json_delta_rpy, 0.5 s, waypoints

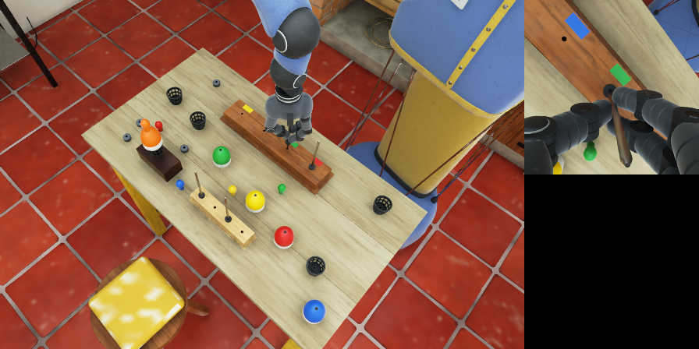R 556 -121 128, -13 -2 -99, -82 57 9, 0, tips 0 -9 177, 15 10 178, -15 6 177. Base. Camera 981 293 992, -30 -36 -88, -80 60 2

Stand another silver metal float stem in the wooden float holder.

{"arm": {"position": {"x": 0.4, "y": -0.3, "z": -7.2}, "rotation": {"roll": 0.0, "pitch": -0.1, "yaw": 0.0}, "thumb": {"thumb_x": 0.0, "thumb_y": 3.4, "thumb_z": -1.3}, "index": {"index_x": 0.0, "index_y": -5.0, "index_z": -1.8}, "middle": {"middle_x": 0.0, "middle_y": -0.4, "middle_z": -0.1}}, "base": {"forward": 0.0, "left": 0.1, "turn_left": 0.0}}
